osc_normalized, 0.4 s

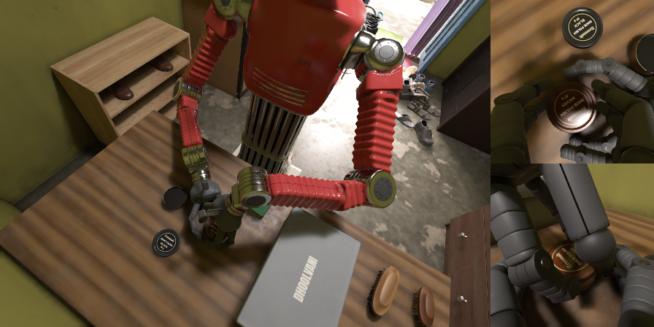R 597 72 26, 60 75 -27, 78 -63 0, 92, tips 18 -59 147, 18 49 147, -18 62 146, -18 -65 145. L 611 66 44, 33 -27 -90, -62 -78 0, 52, tips 18 34 146, 18 -34 146, -18 -44 147, -18 44 147. Camera 767 184 704, -52 -19 -83, -51 85 12

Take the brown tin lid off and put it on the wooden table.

[-0.029, -0.040, 0.039, 0.000, 0.000, 0.000, -0.53, 0.000, 0.000, 0.000, 0.000, 0.004, 0.000, 0.000, -0.013, 0.001, 0.000, 0.011, 0.001, 0.050, 0.034, 0.041, -0.001, -0.013, 0.000, 0.17, 0.000, 0.000, 0.000, 0.000, 0.000, 0.000, 0.000, 0.000, 0.000, 0.000, 0.000, 0.000]
